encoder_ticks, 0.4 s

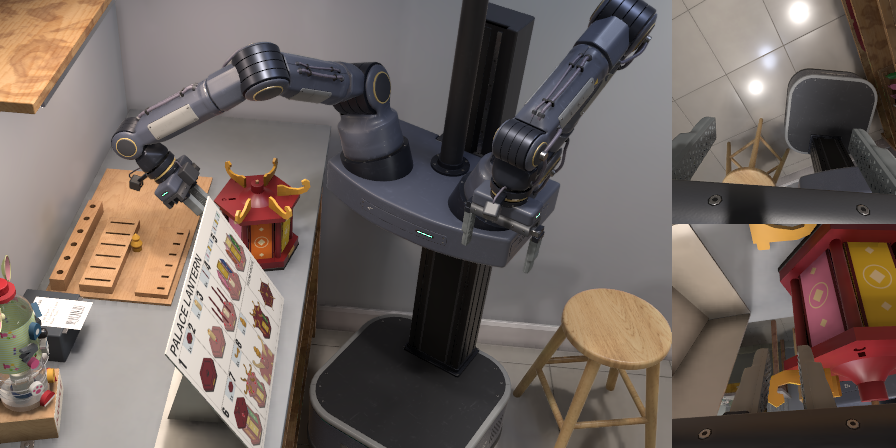R joints -4 63 -65 78 50 101 6, 432 -318 158, -30 63 -71, -91 -42 1, 22. L joints 2 -1 0 114 -22 67 6, 344 284 310, 0 0 -100, 0 -100 0, 110. Torso joints 586. Base. Camera 1508 696 1292, -66 -43 -62, -58 82 5
2005,2760,1311,2931,2620,3195,2114,22,2067,2040,2042,3348,1801,2812,2122,110,586,0,0,2048

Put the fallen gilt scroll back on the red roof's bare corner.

2092,2882,1372,2873,2685,3125,2091,22,2067,2040,2042,3348,1800,2813,2122,110,586,0,0,2048
